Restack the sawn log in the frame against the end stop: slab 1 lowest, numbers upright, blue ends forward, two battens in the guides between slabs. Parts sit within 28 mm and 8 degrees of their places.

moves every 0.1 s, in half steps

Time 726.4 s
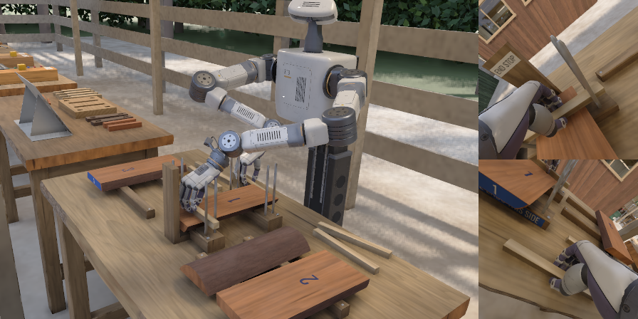C521 R518667634499600493415495448019t515529625i521563626m504563626r488564622l473566609e469585675 L471650546489599499583510555017t515470624i521438625m504439625r487440622l472442609e578586554

Rt500502499i500499499m500499499r500495500l500495500 Lt500503500i500497500m500497500r500497500l500497500
Rt501508498i500496499m500499499r500494500l500494500 Lt500505500i500495500m500495500r500495500
Rt502515495i500493497m500497498 Ll499495500
Rt502518494i500492497r500497499
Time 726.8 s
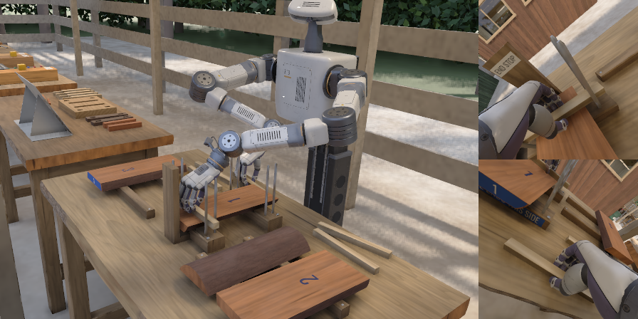C521 R518667634499600493415495448016t515531624i521562625m504562625r487561622l473560609e469585675 L471650546488599499583510555025t515474624i521434625m504434625r487435622l472438609e578586554

Rr500496499 Lt500502500
Rt501517495i499491498m500496499l500499500
Rt500516495 Lt499502500
Ri499490497
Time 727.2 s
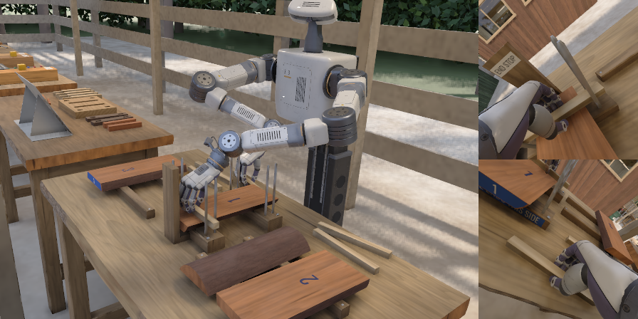C521 R518667634498600493415495448015t516532624i521562625m503562625r487560622l473560609e469585675 L471650546488599499583510555027t515475624i521433626m504434625r487434622l471436609e578586554

Rr501496498
hold
hold
R499478492500498500500 L500476498t500501500
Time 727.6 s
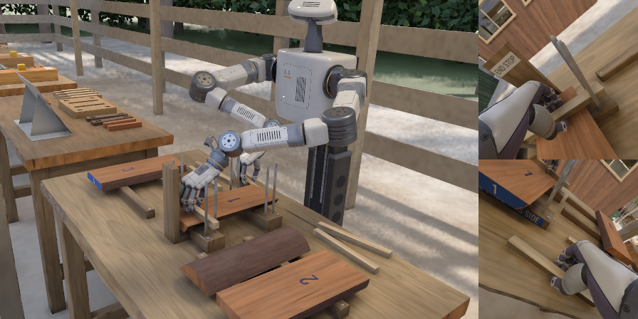C521 R518667634498600493415495448015t516532624i520562625m503561625r488560622l473559609e469585675 L471649546489599499583510555027t515476624i521433626m504434625r487434622l471436609e578586554

R501452484m501497499r500498499 L505448497502496500500
R500422474500496500500 L516418491510486500500t500499500i500499500m500499500r500497500l501493500
R502404466500496500500 L531404487518478499500t500498500
R501394460500496500500 L540394482524472500500
